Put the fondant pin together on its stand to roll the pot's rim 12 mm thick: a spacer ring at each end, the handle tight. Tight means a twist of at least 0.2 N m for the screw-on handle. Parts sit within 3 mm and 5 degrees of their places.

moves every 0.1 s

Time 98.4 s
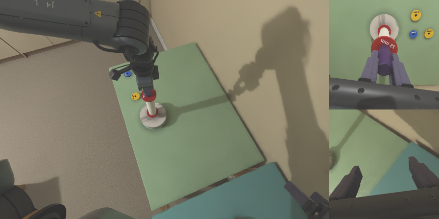C568 R607639236499580560591525468094e601542131 L480632323500600500496500600025e414534306 E519569

L500500500500551500500e503490497
L500500500500551500500
L500500500500551500500
L500500500500551500500e500499499
L500500500500551500500
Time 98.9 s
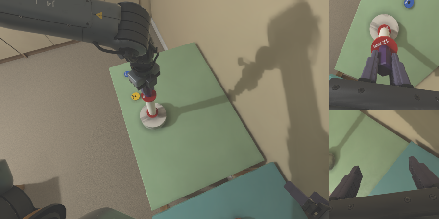C568 R607640236499580560591525468094e601542131 L480632323500600500580500559025e415531305 E519569

L500500500500550500500
L500500500500551500500e498502501
L500500500500551500500
L500500500500551500500
L500500500500551500500e499501500
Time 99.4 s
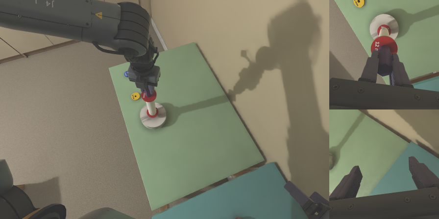C568 R607640236499580560591525468094e601542131 L480632323500600500594500467025e415530305 E519569

L500500500500551500500
L500500500500551500500
L500499500500551500500e499501501
L500499500500551500500
L500499500499551500500
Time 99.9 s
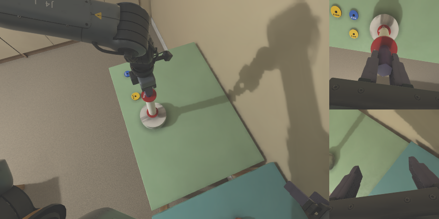C569 R607640236499580560591525468094e601542131 L480632323500600500526500403025e415531305 E519569

L500499500500551500500e499502501
L500499500500551500500
L500499500500551500500
L500499500500550500500e500501500
L500499500500549500500
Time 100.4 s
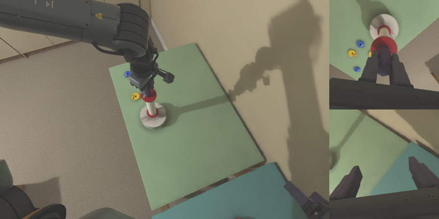C568 R607640236499580560591525468094e601542131 L480632323500600500435500424025e415531305 E519569

L500499501500541500500
L500499500500529500500
L500499500500516500500
hold
hold
